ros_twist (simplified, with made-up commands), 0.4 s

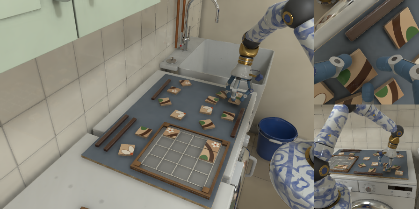R 421 -250 59, 3 30 -95, 91 40 15, 39, tips 0 -30 146, 20 11 145, -25 17 146. Base. Camera 307 768 651, 36 -75 -55, -90 -44 2

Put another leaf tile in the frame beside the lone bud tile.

twist: {linear: {x: 0.085, y: 0.215, z: 0.027}, angular: {x: 0.00, y: 0.00, z: -1.03}}
gripper: {position: 0.024}
thumb: {thumb_x: 0.000, thumb_y: 0.000, thumb_z: 0.000}
index: {index_x: 0.000, index_y: 0.000, index_z: 0.000}
middle: {middle_x: 0.000, middle_y: 0.000, middle_z: 0.000}
cmd_vel: {linear: {x: 0.000, y: 0.000}, angular: {z: 0.000}}
